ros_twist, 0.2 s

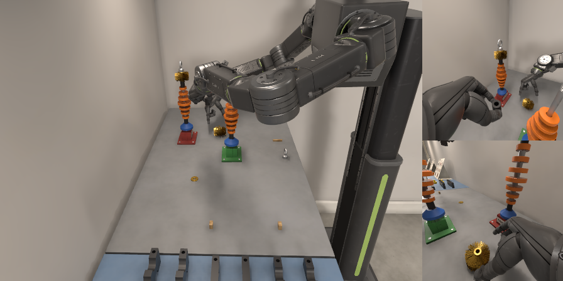R 480 -273 67, -29 50 -82, 87 50 -1, 51, tips 13 -4 104, 13 82 106, 6 37 62, -8 34 56, -18 33 50. L 499 -17 265, -30 -48 -83, -84 54 -1, 5, tips 13 -27 104, 13 -52 105, 6 -38 53, -9 -36 47, -18 -35 43. Base. Camera 412 975 663, 7 -87 -49, -100 -5 -4

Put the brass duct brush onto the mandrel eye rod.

right_twist: {linear: {x: 0.000, y: 0.000, z: 0.000}, angular: {x: 0.00, y: 0.00, z: 0.00}}
right_gripper: {position: 0.051}
right_thumb: {thumb_x: 0.000, thumb_y: 0.000, thumb_z: 0.000}
right_index: {index_x: 0.000, index_y: 0.000, index_z: 0.000}
right_middle: {middle_x: 0.000, middle_y: 0.000, middle_z: 0.000}
right_ring: {ring_x: 0.000, ring_y: 0.000, ring_z: 0.000}
right_little: {little_x: 0.000, little_y: 0.000, little_z: 0.000}
left_twist: {linear: {x: -0.108, y: -0.030, z: 0.191}, angular: {x: -0.01, y: 0.04, z: -0.29}}
left_gripper: {position: 0.000}
left_thumb: {thumb_x: 0.000, thumb_y: 0.000, thumb_z: 0.000}
left_index: {index_x: 0.000, index_y: 0.000, index_z: 0.000}
left_middle: {middle_x: 0.000, middle_y: 0.000, middle_z: 0.000}
left_ring: {ring_x: 0.000, ring_y: 0.000, ring_z: 0.000}
left_little: {little_x: 0.000, little_y: 0.000, little_z: 0.000}
cmd_vel: {linear: {x: 0.000, y: 0.000}, angular: {z: 0.00}}
